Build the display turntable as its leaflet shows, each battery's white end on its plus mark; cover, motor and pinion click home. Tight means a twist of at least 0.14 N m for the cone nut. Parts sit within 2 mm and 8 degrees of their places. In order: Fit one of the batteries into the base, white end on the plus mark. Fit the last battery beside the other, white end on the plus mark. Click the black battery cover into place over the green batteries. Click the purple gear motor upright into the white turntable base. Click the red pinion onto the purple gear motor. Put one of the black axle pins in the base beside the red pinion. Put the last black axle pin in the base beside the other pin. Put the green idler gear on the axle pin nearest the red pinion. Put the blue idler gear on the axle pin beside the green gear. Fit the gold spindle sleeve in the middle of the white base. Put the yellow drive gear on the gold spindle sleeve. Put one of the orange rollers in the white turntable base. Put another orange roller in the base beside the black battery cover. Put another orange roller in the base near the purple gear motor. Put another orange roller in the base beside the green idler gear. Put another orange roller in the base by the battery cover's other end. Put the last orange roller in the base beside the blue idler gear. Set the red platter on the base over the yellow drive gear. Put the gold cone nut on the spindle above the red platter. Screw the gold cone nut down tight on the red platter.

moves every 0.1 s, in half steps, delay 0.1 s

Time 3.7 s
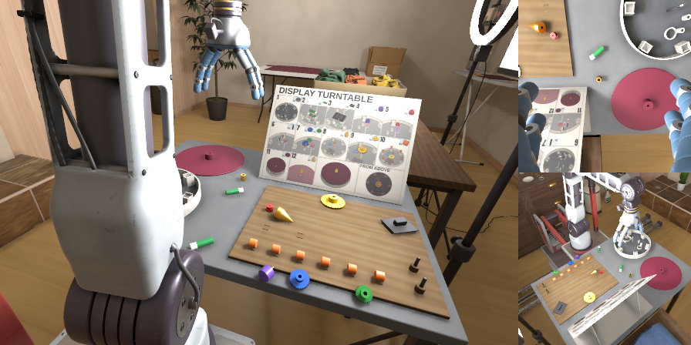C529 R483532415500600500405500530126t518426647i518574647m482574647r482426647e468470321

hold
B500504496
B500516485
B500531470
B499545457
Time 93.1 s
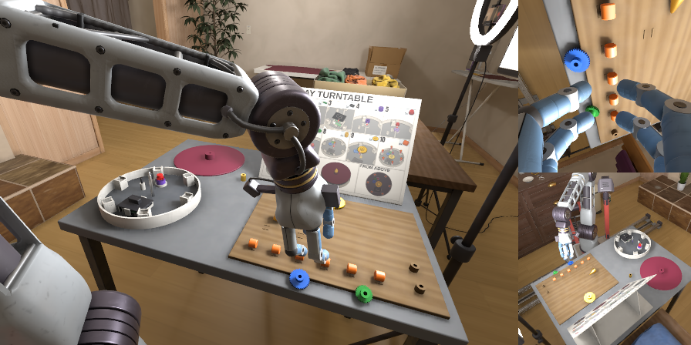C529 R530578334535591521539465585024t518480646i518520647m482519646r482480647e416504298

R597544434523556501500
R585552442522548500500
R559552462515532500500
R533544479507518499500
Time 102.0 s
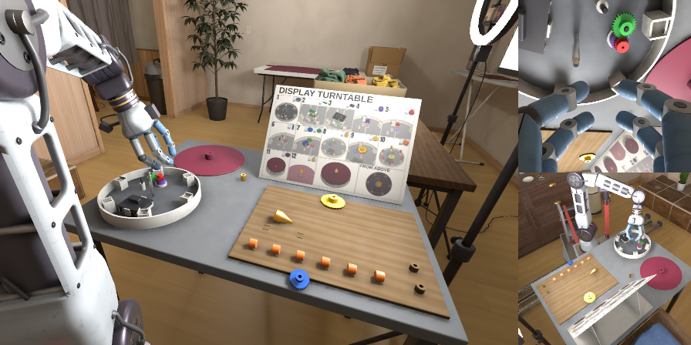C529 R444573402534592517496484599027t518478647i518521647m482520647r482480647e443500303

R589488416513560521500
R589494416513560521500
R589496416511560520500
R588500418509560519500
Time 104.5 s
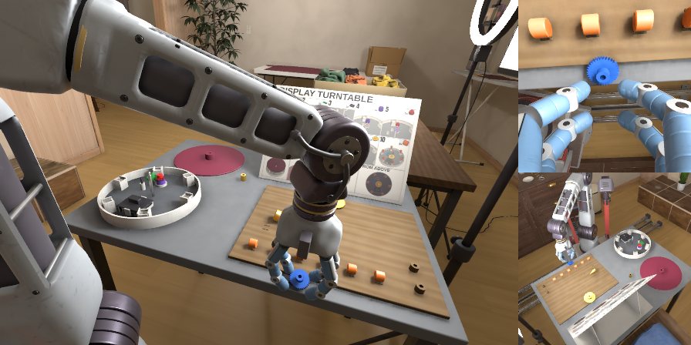C529 R522592328499600502594501466026t518479647i518521646m482521647r482479646e434500303

R501524509
R501522507
R501514503
hold
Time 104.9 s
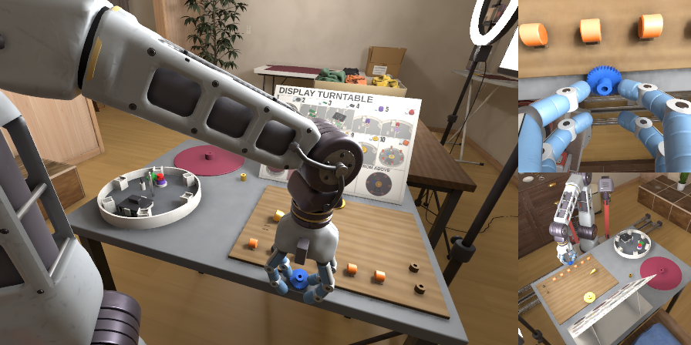C529 R522596330500600503594501466026t518479647i518521646m482521647r482479646e436500303

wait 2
Rt500504500i500497500m500497500r500503500
Rt500506500i500496500m500495500r500505500
Rt500506500i500496500
Rt500506500i500496500m500495500r500505500
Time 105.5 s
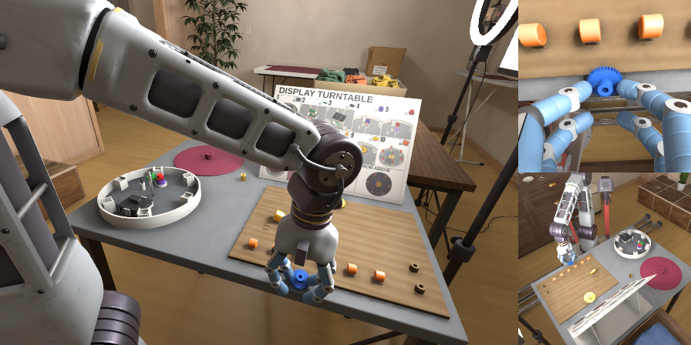C529 R522597330500600503594501466022t518481647i518519646m482519647r482481646e436500303

Rt500506500i500501500m500495500r500505500
Rt500506500i500501500m500495500r500505500
Rt500501499m500495500r500505500
Rm500495500r500505500
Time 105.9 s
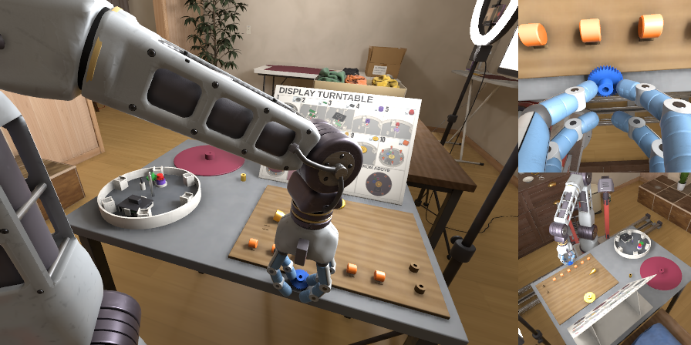C529 R522597330500600503594501466018t518487648i518520647m482514647r482486647e436500303

Rm500495500r500505500
Rm500495500r500505500
Rm500495500r500505500
Rt500502500i500496499m500497499r500502499
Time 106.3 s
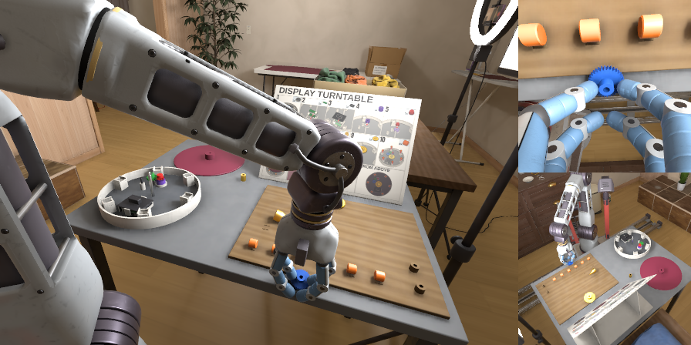C529 R522597330500600503594501466018t518486647i518521647m482508647r482492647e436500303

Rt500505498i500492497m500494496r500506496
Rt500504498i500493498m500496497r500504497
R496490505
R490470509t500504499i500494498m500497499r500503499
R469452522497500501500
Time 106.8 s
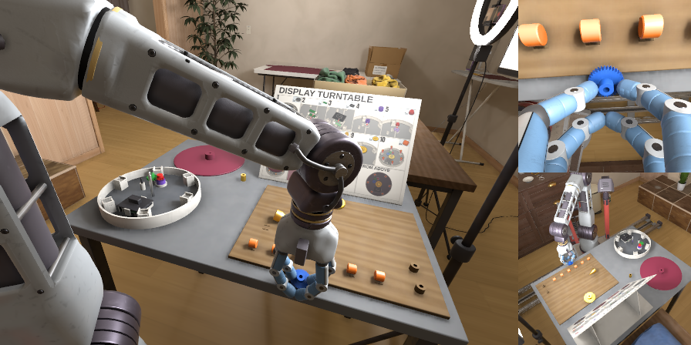C529 R521596330500600503594501466018t518486646i518520647m482506646r482494646e436500303

R441448543495502502500
R420450558494504504500
R408458566493504506500
R402468570491504505500t500505498i500493498m500495498r500505498
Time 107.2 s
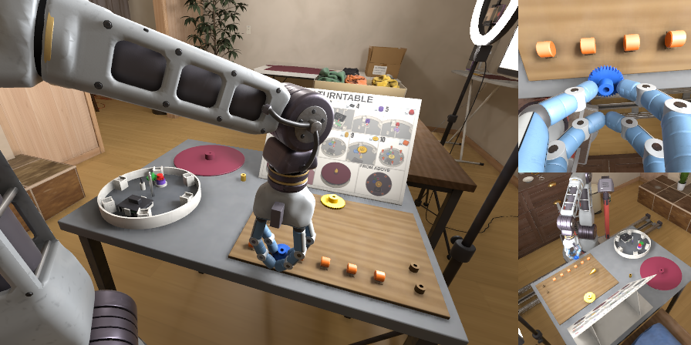C529 R510586338499600499594501465018t518486647i518520647m482507646r482493646e428501298

R401474571491506505500i500492498m500494498
R401476571493506506500t500506497i500490497m500493497r500507497
R401480571493504506500t500507497m500493497
R400482573493504506500i500489496m500492496r500508496
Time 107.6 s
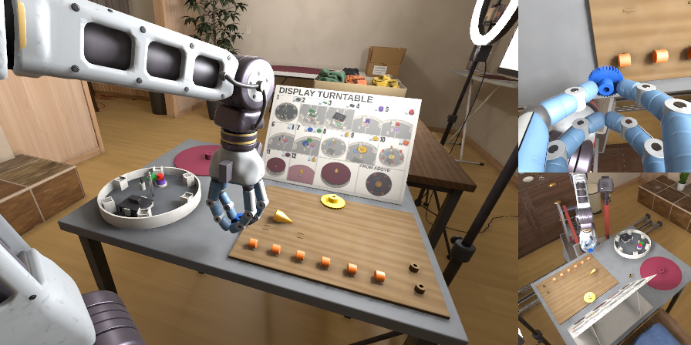C529 R489579353496600493592501462018t518486647i518520647m482506646r482494646e427502289

R400484573491506505500
R400486573491506505500
R398488574492504508500
R398490574492504508500
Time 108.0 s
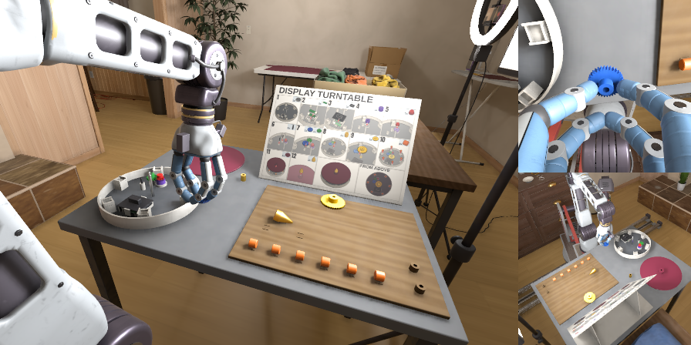C529 R471576366494599487591500459018t518486647i518520647m482506645r482494645e436501289

R399490575491506505500
R399492575491506505500
R399494575491506507500
R398496574491506507500
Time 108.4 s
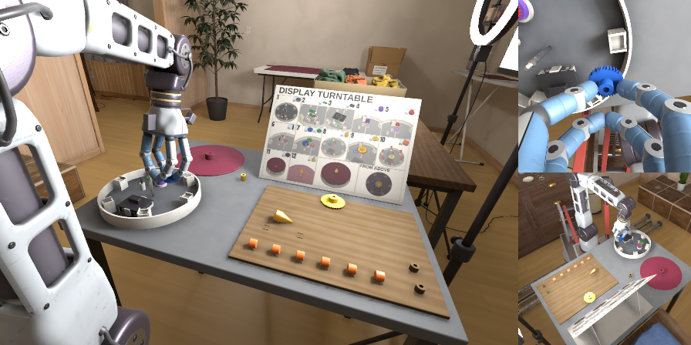C529 R449573382491598481590500456018t518486647i518520647m482506645r482494645e442500302

R397498576491504505500
R412514565494504504500
R440544546496504505500
R467558527497502503500
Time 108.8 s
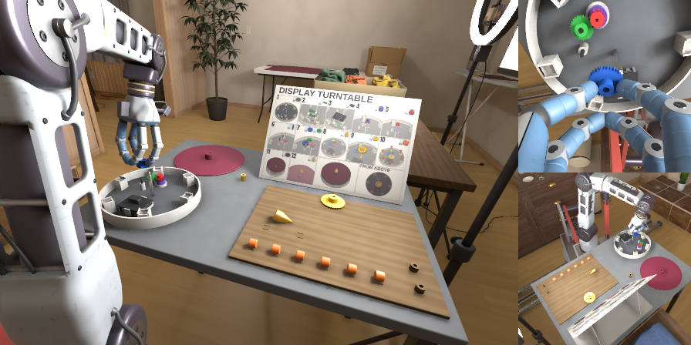C529 R426573398487596474588499453018t518486647i518520647m482506645r482494645e441501320

R486554512
R497536503t500506498i500491497m500494498r500506498
Rt500504498i500494498m500497499r500503499
Rm500498499
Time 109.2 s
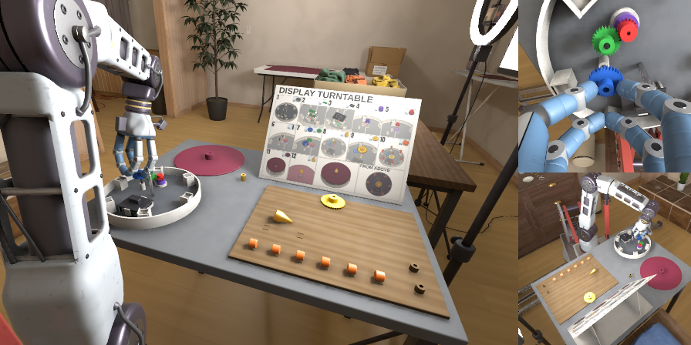C529 R421584402486595473588499452018t518486647i518520647m482506646r482494645e440502326

Rr500503499
Rt500504499
R500504500
R499506502
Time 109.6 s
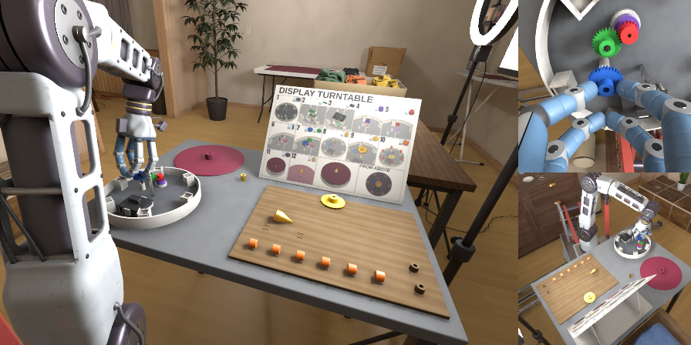C529 R421584402486595473588500452018t518486646i518520647m482507646r482493646e440502326

R498508504
R499510502
R500510500
R500510500
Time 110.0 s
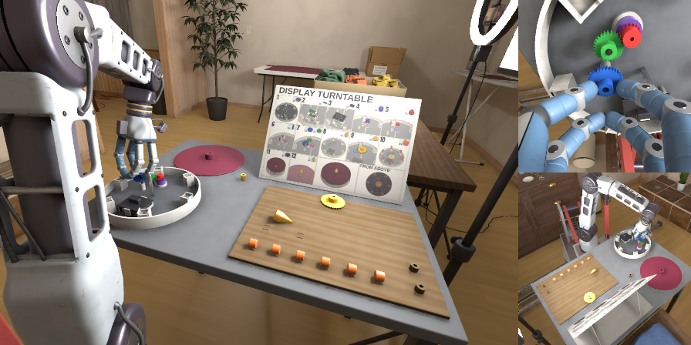C529 R421586402486595473588500452018t518486647i518520647m482507646r482493646e440502327

R500510500
R500510500
R500508500
R500508500
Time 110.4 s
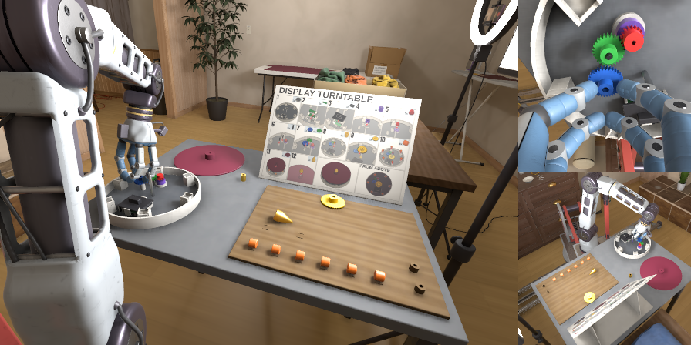C529 R421588402486595473588500452018t518486647i518520647m482507646r482493646e440502328

R500508500
hold
hold
R500500500
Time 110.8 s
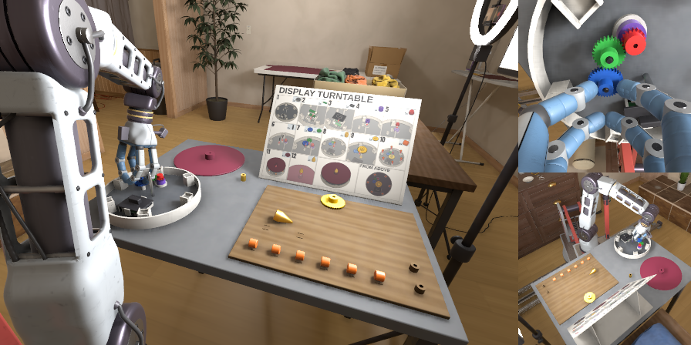C529 R421589402486595473588500452018t518486647i518520647m482507646r482493646e440503328

hold
hold
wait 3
Rt500503499m500498499r500502499
R500498500t500499499i500497499m500505500r500495500
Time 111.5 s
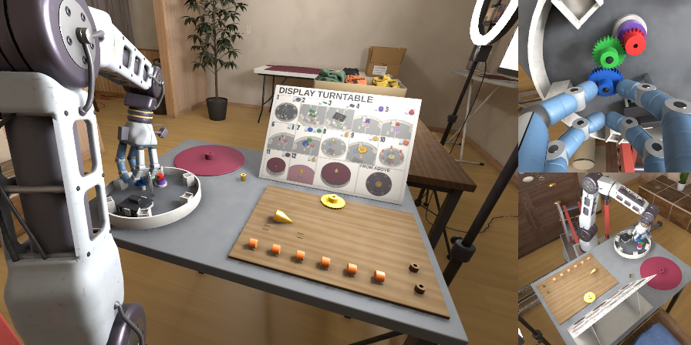C529 R421589402486595473588500452018t518486647i518520647m482507646r482493646e440503328

Rt500495500i500500499m500512501r500488501
Rt500494500i500501500m500514501r500486501
Rt500494501
R500496500t500497500
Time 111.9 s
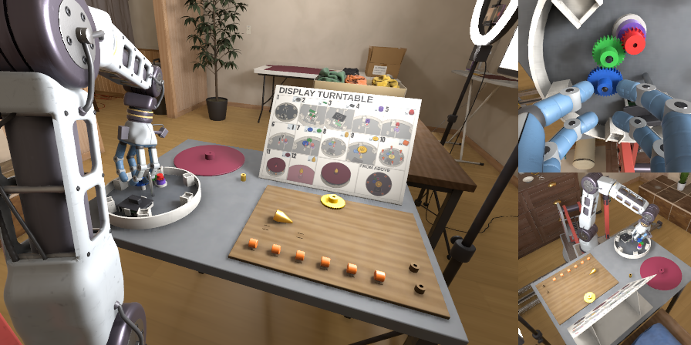C529 R421589402486595473588500452023t518481647i518520646m482517647r482483647e440503328

R500476500m500502500r500498500
R506452502500498500500
R531442509504486500500
R560450516508470501500
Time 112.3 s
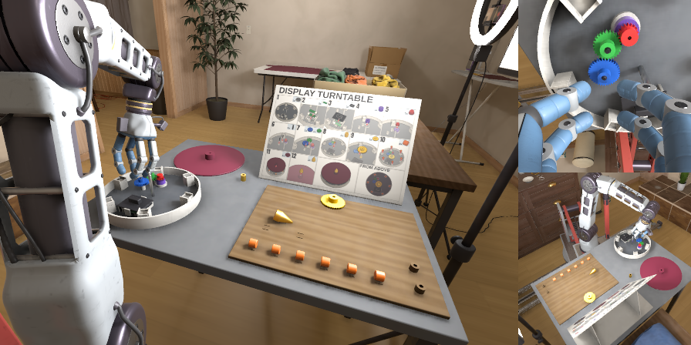C529 R422582403486595473589500454025t518479647i518520646m482521647r482479647e440502327

R591470527512454503500
R611492535512442503500
R621506537512438503500
R624512536511436500500
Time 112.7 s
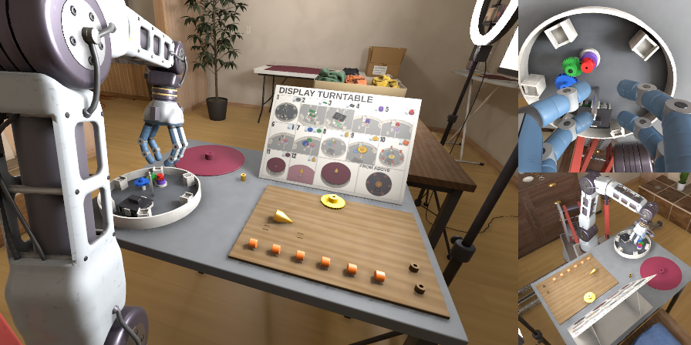C529 R443577409493597478599505488025t518479647i518520646m482521647r482479647e443502328

R624512536512436498500
R621516537510436498500
R620520539508436497500
R618526538506436496500
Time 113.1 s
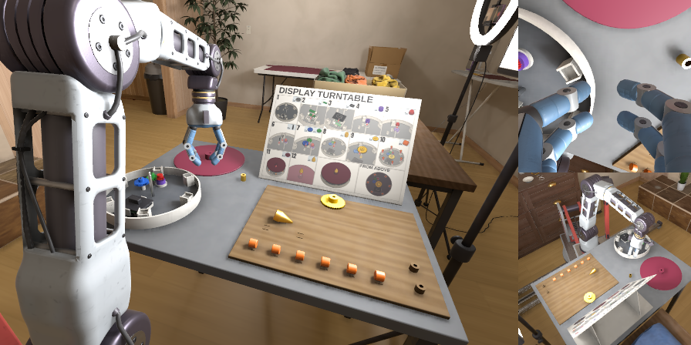C529 R466579416500599483596505528025t518479647i518520646m482521647r482479647e448504333

R615532535504440495500
R604536532502446494500
R572540524502462496500
R540536512502478496500
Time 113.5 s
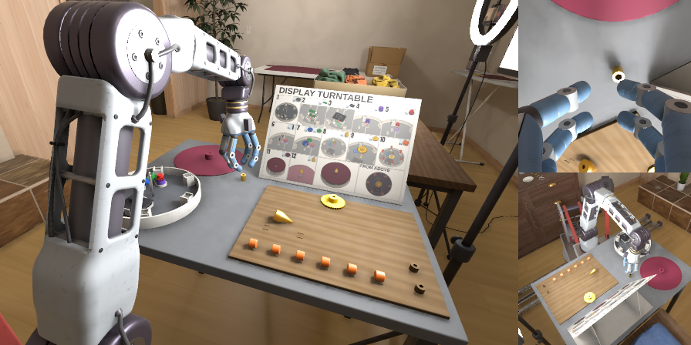C529 R493587424509599488572501569025t518479647i518520646m482521647r482479647e455507342

R517522505502490496500
hold
R500502500
hold
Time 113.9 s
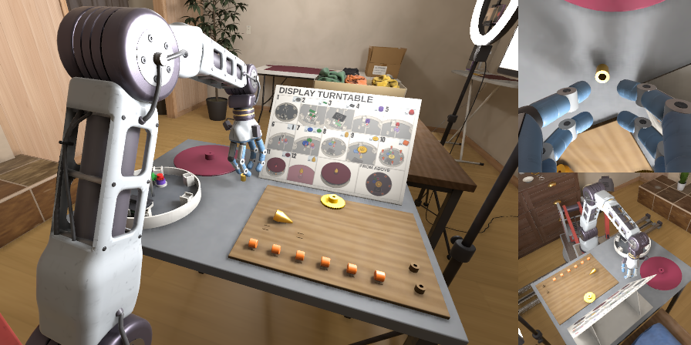C529 R496591425511599490567500574025t518479647i518520646m482521647r482479647e457508344

R497502501
R497512501
R496522500
R497526501
R497524501
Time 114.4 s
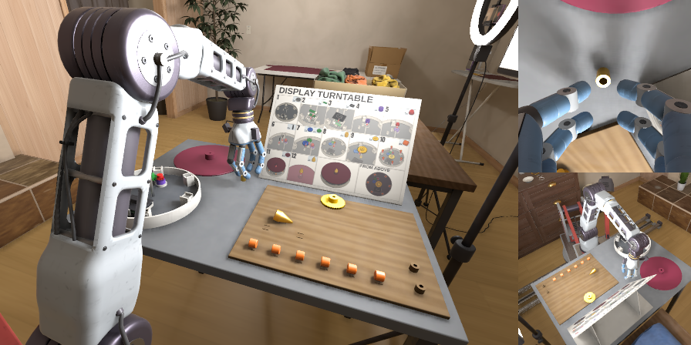C529 R496593425511599490568500574025t518479647i518520646m482521647r482479647e457508344

R500516500
R500504500502498501500
hold
hold
